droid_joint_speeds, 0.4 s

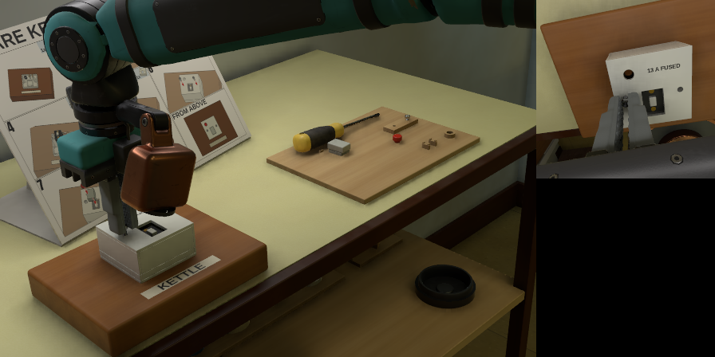R joints -18 3 103 0 75 -164, 649 185 106, 0 0 -100, 2 -100 0, 8. Camera -66 643 577, 64 -62 -46, -72 -70 -5

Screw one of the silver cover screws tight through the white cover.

[0.00, 0.00, 0.02, 0.00, -0.02, 0.00, 1.00]
